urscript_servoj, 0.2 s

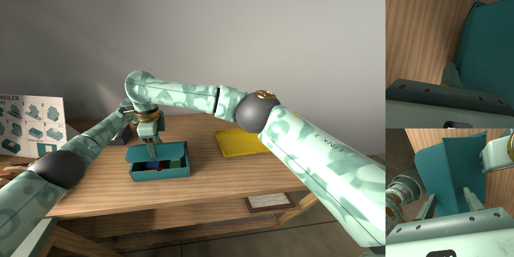R joints 101 -3 -86 67 131 -116 23, 506 65 176, -4 1 -100, 100 -7 -4, 65. L joints 81 6 -58 37 107 -100 -39, 647 74 61, -2 -37 -93, -100 7 0, 0. Torso joints 290. Base. Head -10 39. Camera 170 -14 517, 77 -13 -63, -17 -99 0
servoj([1.7710, -0.0479, -1.5050, 1.1712, 2.2940, -2.0166, 0.3939]) # right
rq_move(104) # right
servoj([1.4063, 0.1080, -1.0192, 0.6416, 1.8689, -1.7515, -0.6803]) # left
rq_move(255) # left
set_torso([0.290])
set_base([0.000, 0.000, 0.0000])
set_head([-0.1684, 0.6811])

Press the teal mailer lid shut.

servoj([1.7473, -0.0041, -1.5227, 1.2874, 2.1464, -1.9490, 0.4147]) # right
servoj([1.3832, 0.1461, -1.0231, 0.7347, 1.8743, -1.7627, -0.6267]) # left
rq_move(254) # left
set_base([0.000, 0.000, -0.0002])
